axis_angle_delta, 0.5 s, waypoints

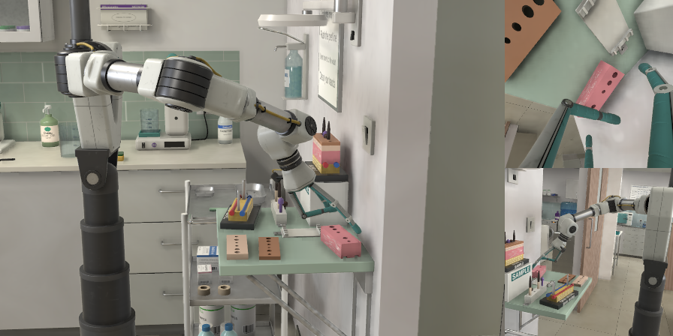R 625 -153 50, 43 13 -89, 85 27 45, 171, tips 0 53 154, 96 56 193, -96 56 194. Base. Camera 518 -1808 611, -5 97 -23, 100 5 0

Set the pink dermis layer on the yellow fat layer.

position: 0.0 0.0 -3.7; gripper: 17.1; thumb: 0.0 0.0 0.0; index: 0.0 0.0 0.0; middle: 0.0 0.0 0.0
